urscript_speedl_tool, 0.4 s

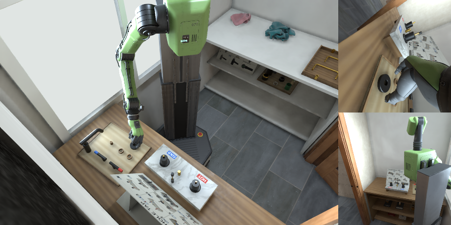R -239 1108 658, -40 86 -31, 59 -1 -80, 45, tips 15 5 125, 15 87 126, 6 44 74, -10 40 65. Camera 1160, -3 79 62, 100 3 0

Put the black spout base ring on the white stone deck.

speedl(in_tool([0.014, 0.000, 0.022, 0.02, 0.02, 0.01]), a=5)
rq_move(132)
set_thumb([0.000, -0.016, 0.000])
set_index([0.000, 0.017, 0.000])
set_middle([0.001, 0.000, 0.005])
set_ring([0.000, 0.000, 0.004])
